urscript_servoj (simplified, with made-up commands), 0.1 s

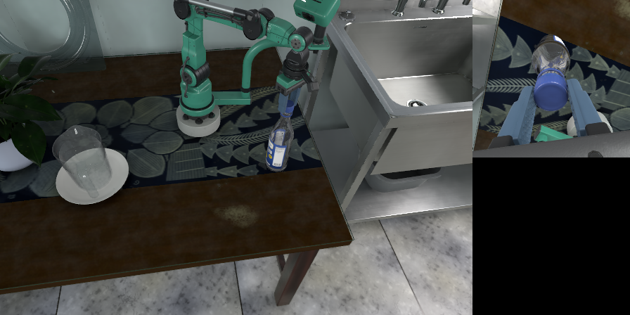R joints -52 2 84 0 90 -166, 186 241 245, 0 0 -100, 62 -79 0, 30. Camera 800 69 800, -62 5 -78, 4 100 3
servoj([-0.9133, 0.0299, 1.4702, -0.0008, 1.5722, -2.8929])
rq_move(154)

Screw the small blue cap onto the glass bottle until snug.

servoj([-0.9133, 0.0273, 1.5004, -0.0007, 1.5722, -2.8927])
rq_move(186)
